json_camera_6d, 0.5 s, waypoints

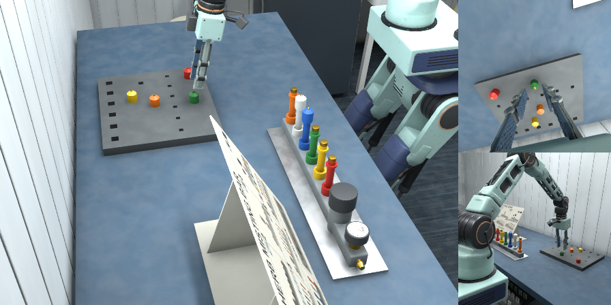R -80 -193 1428, -19 80 57, 21 60 -77, 40. Base. Camera 834, -1 -78 -62
{"arm": {"position": [-0.080, -0.193, 1.428], "rotation": [0.959, 0.030, 0.283, 0.208, 0.605, -0.769], "gripper": 0.040}, "base": [0.000, 0.000, 0.000]}

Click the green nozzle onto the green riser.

{"arm": {"position": [-0.089, -0.155, 1.455], "rotation": [0.957, 0.036, 0.287, 0.208, 0.606, -0.768], "gripper": 0.040}, "base": [0.000, 0.000, 0.000]}
